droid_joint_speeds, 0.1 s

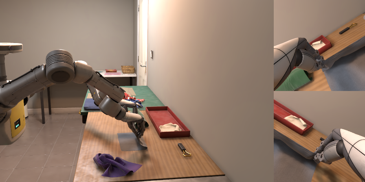R joints 118 46 -124 91 -120 28 -83, 743 -106 83, 23 15 -96, 97 6 24, 0, tips 17 44 135, 24 53 135, 9 54 137, -12 51 131. L joints 95 56 -104 110 34 -47 104, 738 103 83, 23 -15 -96, -97 8 -25, 0, tips 18 -47 134, 27 -53 135, 8 -52 136, -11 -52 132. Torso joints 556. Base. Camera 577 -1319 571, 13 97 -21, 99 -13 1

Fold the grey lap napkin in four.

[-0.24, 0.19, 0.42, 0.55, -1.06, 0.63, 0.76, 1.00, 0.000, 0.000, 0.000, 0.000, 0.000, 0.000, 0.000, 0.000, 0.000, 0.000, 0.000, 0.000, -0.19, 0.07, 0.08, 0.25, -0.49, -0.29, 0.28, 1.00, 0.000, 0.000, 0.000, 0.000, 0.000, 0.000, 0.000, 0.000, 0.000, 0.000, 0.000, 0.000, -0.002, 0.000, 0.000, 0.00]
